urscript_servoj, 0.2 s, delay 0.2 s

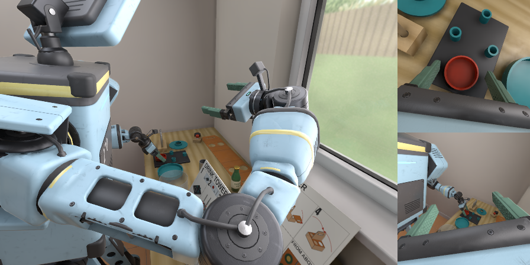R joints 81 35 -57 88 -28 73 -90, 415 -45 498, -44 89 -7, 81 43 40, 110. L joints -31 29 25 119 -147 52 9, 272 490 36, 58 11 -81, 20 -98 1, 91. Torso joints 515. Base. Camera 192 -586 641, 26 88 -40, 96 -29 -1
servoj([1.4111, 0.6040, -0.9990, 1.5374, -0.4809, 1.2754, -1.5686]) # right
rq_move(0) # right
servoj([-0.5436, 0.5065, 0.4295, 2.0784, -2.5683, 0.9112, 0.1495]) # left
rq_move(44) # left
set_torso([0.515])
set_base([0.000, 0.000, 0.0000])

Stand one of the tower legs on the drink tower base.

servoj([-0.6351, 0.4900, 0.5270, 2.2033, -2.5407, 0.9665, 0.1796]) # left
set_base([0.000, 0.000, -0.0001])
